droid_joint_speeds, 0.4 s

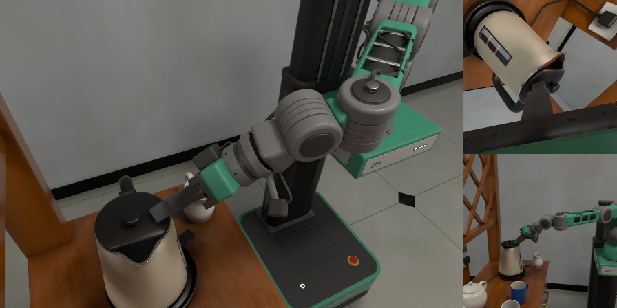R joints 54 -3 84 19 50 32 45, 235 -631 236, -26 -75 -61, 65 -60 47, 0. Torso joints 540. Camera 569 -686 663, -65 34 -68, 44 90 3

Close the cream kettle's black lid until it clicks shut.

[0.00, -0.29, 0.09, 0.13, 0.10, 0.07, -0.13, 1.00, 0.000]
